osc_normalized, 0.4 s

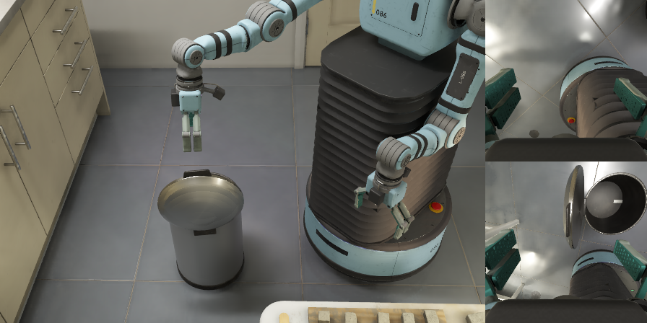R 600 -223 719, 15 12 -98, -60 -78 -18, 120. L 356 212 561, 0 0 -100, 0 -100 0, 120. Camera 1189 646 1614, -48 -55 -69, -73 68 -3

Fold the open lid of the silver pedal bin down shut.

[-0.001, 0.000, -0.235, 0.000, 0.000, 0.000, -1.00, 0.002, 0.000, -0.235, 0.000, 0.000, 0.000, -1.00]
